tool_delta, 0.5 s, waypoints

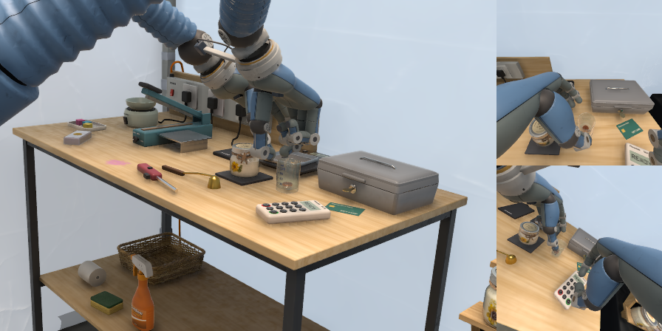R 80 325 1236, 0 100 0, 76 0 65, 7, tips 29 51 176, 32 99 179, 11 70 120, -18 65 106. L 96 344 1445, 42 87 -27, -54 0 -84, 96, tips 26 -14 198, 41 -136 200, 11 -135 199, -18 -65 107. Camera 459, 1 27 96, 100 -5 0

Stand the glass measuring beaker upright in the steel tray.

R500500500500500500501t500500500i500501500m500500499r500500500 L502499554500500500465t500483500i500521500m500521500r500500500
